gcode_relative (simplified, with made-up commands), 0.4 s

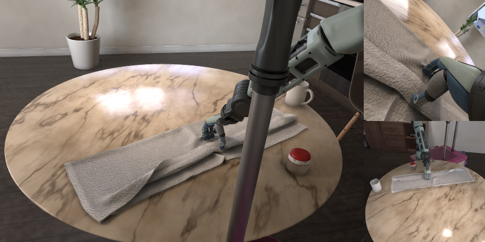R 511 462 759, -2 -5 -100, 38 92 -6, 58, tips 12 2 103, 19 73 104, 3 72 104, -11 69 102, -23 70 92. Camera -310 122 1337, 75 43 -50, 52 -85 5

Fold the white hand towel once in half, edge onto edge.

G91 G1 X1.7 Y3.5 Z0.6 A0.0 B0.0 C0.0 S62.6
M100 (thumb) 0.5 5.4 1.8
M100 (index) -1.6 -14.5 1.3
M100 (middle) -0.1 -7.3 1.3
M100 (ring) 0.0 -3.4 0.1
M100 (little) -0.1 -2.5 0.2
